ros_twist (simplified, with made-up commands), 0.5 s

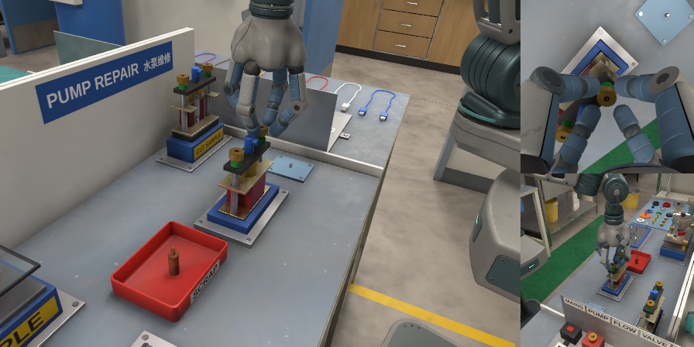R 503 236 149, 0 0 -100, -99 -17 0, 28, tips 0 -23 157, 24 0 157, 0 23 157, -23 0 157. Camera 186 699 408, 47 -70 -54, -80 -60 7

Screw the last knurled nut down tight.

twist: {linear: {x: 0.000, y: 0.000, z: -0.011}, angular: {x: 0.00, y: 0.00, z: 0.47}}
gripper: {position: 0.028}
thumb: {thumb_x: 0.000, thumb_y: 0.000, thumb_z: 0.000}
index: {index_x: 0.000, index_y: 0.000, index_z: 0.000}
middle: {middle_x: 0.000, middle_y: 0.000, middle_z: 0.000}
ring: {ring_x: 0.000, ring_y: 0.000, ring_z: 0.000}
